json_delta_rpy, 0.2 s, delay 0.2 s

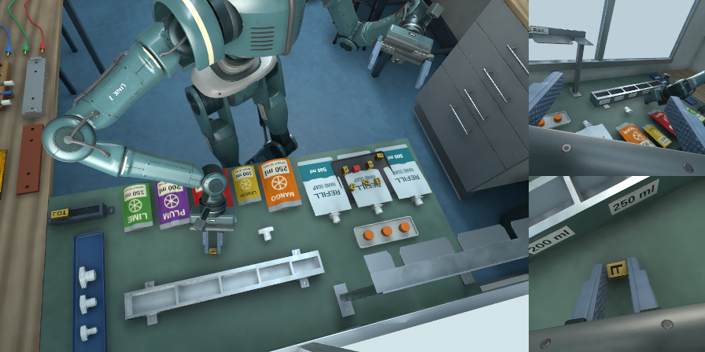R 384 -420 28, 47 -40 -78, -66 -75 -1, 23. L 389 138 342, 42 -90 -7, -90 -43 2, 110. Base. Camera 572 -488 879, -28 33 -90, 65 76 8

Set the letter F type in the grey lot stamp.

{"right": {"position": {"x": -0.6, "y": -0.8, "z": 4.1}, "grip": 0.00}}
